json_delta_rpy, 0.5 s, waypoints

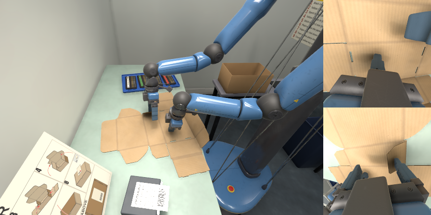R 607 -50 64, 0 29 -96, 13 -95 -28, 94. L 519 25 17, 11 -19 -98, -5 -98 18, 0. Base. Camera 639 563 635, -9 -75 -65, -99 11 2

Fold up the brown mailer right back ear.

{"right": {"position": {"x": -2.0, "y": 18.3, "z": -20.0}, "rotation": {"roll": 5.1, "pitch": 3.0, "yaw": 0.7}}, "left": {"position": {"x": 0.2, "y": 2.0, "z": 4.0}, "rotation": {"roll": -0.1, "pitch": 0.1, "yaw": 0.0}}, "base": {"forward": 0.3, "left": -0.1, "turn_left": 0.0}}
